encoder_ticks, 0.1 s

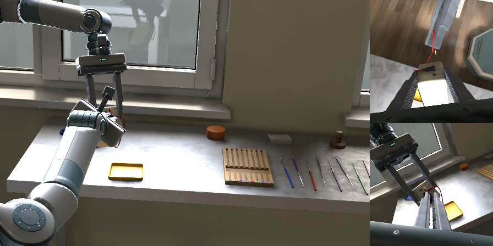R joints 67 -3 -73 90 -115 32 -148, 548 388 221, 8 96 -27, 84 -22 -50, 6. L joints -30 103 31 105 119 -68 -48, 532 460 204, 20 -39 -90, -91 -42 -2, 60. Torso joints 652. Camera 746 -1119 786, 0 94 -35, 100 2 6
2812,2013,1218,3066,738,2416,367,6,1708,3221,2396,3248,3402,1279,1508,60,652

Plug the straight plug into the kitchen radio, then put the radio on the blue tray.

2818,1994,1218,3034,756,2401,348,0,1705,3221,2394,3247,3399,1281,1507,50,652
